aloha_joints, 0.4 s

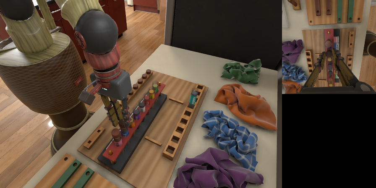R joints 26 20 31 84 1 40 -105, 589 -270 175, 7 -2 -100, -98 20 -7, 24. Torso joints 252. Camera 759 -543 595, -25 67 -70, 95 31 -4
[0.457, 0.358, 0.542, 1.466, 0.023, 0.706, -1.840, 0.18, 0.252]

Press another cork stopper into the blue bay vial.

[0.456, 0.373, 0.550, 1.463, 0.023, 0.693, -1.847, 0.11, 0.252]
